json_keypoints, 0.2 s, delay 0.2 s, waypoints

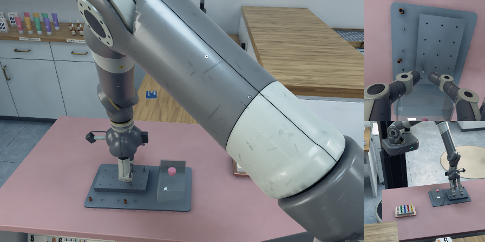R 604 241 81, 7 -2 -100, 97 -23 7, 13, tips 0 -20 175, 30 124 158, 0 17 178, -30 123 159. Base. Camera -74 253 697, 81 -21 -55, -24 -97 1
{"arm": {"points": [596.5, 243.5, 200.6, 588.3, 245.4, 79.7, 620.6, 237.6, 82.0], "thumb": [0.0, -19.7, 175.4], "index": [30.3, 123.6, 158.1], "middle": [0.0, 16.9, 178.1], "ring": [-30.3, 123.0, 158.6]}, "base": [0.0, 0.0, 0.000]}

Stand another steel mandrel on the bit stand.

{"arm": {"points": [595.3, 243.2, 179.5, 587.0, 245.2, 58.6, 619.7, 237.3, 60.9], "thumb": [0.0, -19.6, 175.2], "index": [30.3, 124.5, 157.5], "middle": [0.0, 16.4, 178.0], "ring": [-30.3, 125.3, 156.8]}}
